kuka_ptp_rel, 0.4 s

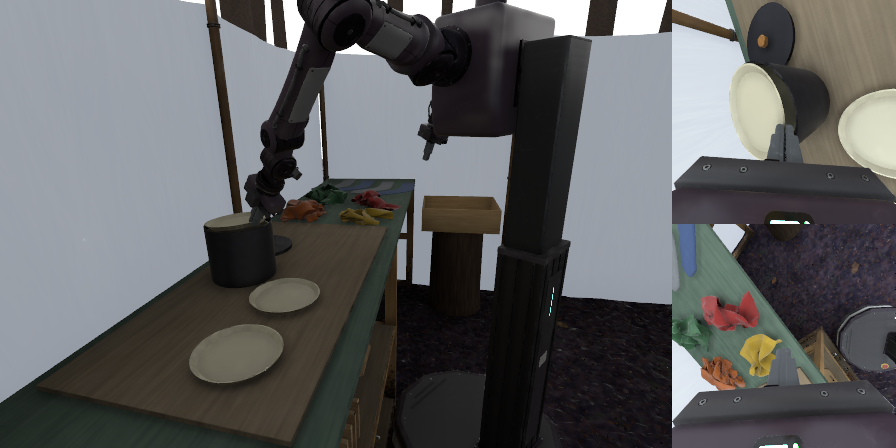R joints 115 74 -124 125 -65 -14 47, 438 -297 1065, 31 0 -95, -95 -1 -31, 0. L joints 50 107 -92 115 -11 -12 5, 402 499 993, 60 7 -80, -79 -8 -61, 1. Torso joints 867. Base. Camera -447 923 1266, 73 -61 -30, -65 -76 -4

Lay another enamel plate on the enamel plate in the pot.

L: PTP_REL {A1 0.02, A2 -0.11, A3 0.24, A4 -0.06, A5 -0.62, A6 -0.05, A7 0.15}
L: GRIP(14.1)
